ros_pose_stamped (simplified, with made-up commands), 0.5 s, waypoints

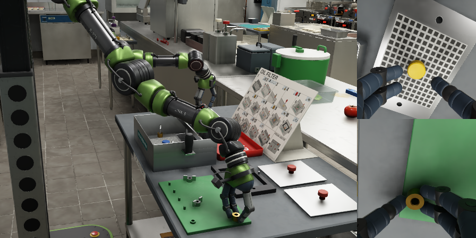R 460 -771 29, 0 0 -100, -28 96 0, 15, tips 0 -20 146, 12 13 147, -12 11 147. L 706 88 62, 0 0 -100, 96 27 0, 35, tips 0 27 146, 12 -25 146, -12 -25 146. Base. Camera -6 -1649 650, 30 90 -33, 95 -31 2
right_pose: {position: {x: 0.4595, y: -0.7710, z: 0.0295}, orientation: {x: 0.140, y: -0.990, z: -0.001, w: 0.002}}
right_gripper: {position: 0.0153}
right_thumb: {thumb_x: 0.0000, thumb_y: -0.0204, thumb_z: 0.1458}
right_index: {index_x: 0.0115, index_y: 0.0130, index_z: 0.1473}
right_middle: {middle_x: -0.0115, middle_y: 0.0108, middle_z: 0.1471}
left_pose: {position: {x: 0.7059, y: 0.0882, z: 0.0618}, orientation: {x: 0.602, y: 0.798, z: -0.001, w: 0.001}}
left_gripper: {position: 0.0351}
left_thumb: {thumb_x: 0.0000, thumb_y: 0.0270, thumb_z: 0.1455}
left_index: {index_x: 0.0115, index_y: -0.0253, index_z: 0.1465}
left_middle: {middle_x: -0.0115, middle_y: -0.0251, middle_z: 0.1461}
base: {forward: 0.0000, left: 0.0000, turn_left: 0.000}

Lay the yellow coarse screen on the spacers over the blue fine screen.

right_pose: {position: {x: 0.4476, y: -0.6672, z: 0.0941}, orientation: {x: 0.150, y: -0.989, z: -0.004, w: 0.001}}
right_gripper: {position: 0.0000}
right_thumb: {thumb_x: 0.0000, thumb_y: -0.0082, thumb_z: 0.1413}
right_index: {index_x: 0.0115, index_y: 0.0018, index_z: 0.1428}
right_middle: {middle_x: -0.0115, middle_y: 0.0026, middle_z: 0.1434}
left_pose: {position: {x: 0.7058, y: 0.0884, z: 0.0620}, orientation: {x: 0.602, y: 0.798, z: -0.001, w: 0.001}}
left_thumb: {thumb_x: 0.0000, thumb_y: 0.0272, thumb_z: 0.1456}
left_index: {index_x: 0.0115, index_y: -0.0247, index_z: 0.1464}
left_middle: {middle_x: -0.0115, middle_y: -0.0243, middle_z: 0.1461}
base: {forward: 0.0000, left: -0.0001, turn_left: 0.000}
